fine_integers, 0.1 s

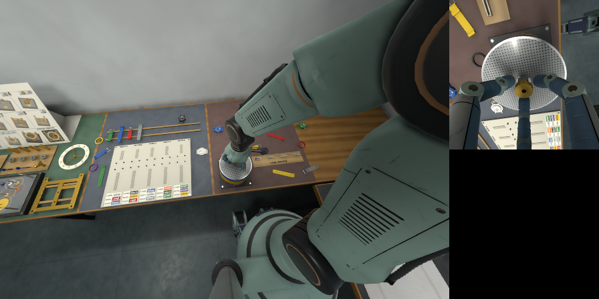R 267 131 935, 1 0 -100, -76 65 0, 31, tips 0 -23 147, 20 12 147, -21 12 147. Base. Head -6 63. Camera 35 203 1510, 45 -5 -89, -11 -99 0
26650,13092,93529,-13085,28456,-11,3128,0,-2350,14677,2036,1195,14693,-2054,1205,14692,0,0,0,-1055,10969

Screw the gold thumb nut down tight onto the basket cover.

26756,13098,93529,-19578,24455,19,2849,0,-2099,14680,1785,1050,14696,-1804,1060,14695,22,-4,0,-1050,10968
